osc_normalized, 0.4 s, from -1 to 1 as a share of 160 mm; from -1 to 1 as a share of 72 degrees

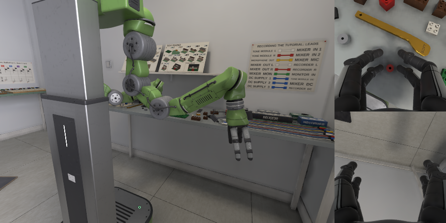R 64 -649 841, -1 -20 -98, 98 21 -5, 126, tips 18 -74 147, 18 74 147, -18 74 147, -18 -74 147. L 575 -32 814, 52 23 -82, 41 -91 0, 27, tips 18 22 147, 18 -22 147, -18 -22 147, -18 22 147. Base. Camera -535 -627 1107, 88 41 -24, 43 -90 2

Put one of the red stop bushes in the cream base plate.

[0.000, 0.000, 0.000, 0.000, 0.000, 0.000, -1.00, 0.000, 0.000, 0.000, 0.000, 0.000, 0.000, 0.000, 0.000, 0.000, 0.000, 0.000, 0.000, 0.003, 0.002, -0.042, 0.000, 0.000, 0.000, 0.57, 0.000, 0.000, 0.000, 0.000, 0.000, 0.000, 0.000, 0.000, 0.000, 0.000, 0.000, 0.000, 0.000, 0.000, 0.000]
